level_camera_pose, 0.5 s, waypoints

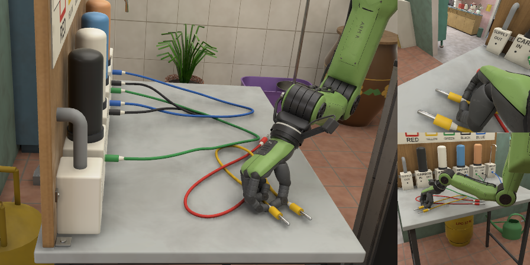R 179 541 854, 15 94 -31, -90 -1 -44, 0, tips 18 36 106, 19 53 107, 6 43 72, -10 40 64. Base. Camera 1317, 4 41 91, 100 -9 0
R545635463515594469410499456000t500500500i500500500m500500500r500500500 B500500500

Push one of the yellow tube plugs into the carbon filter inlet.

R545627463511589456408492461000t500507497i501493497m500500494r500501494
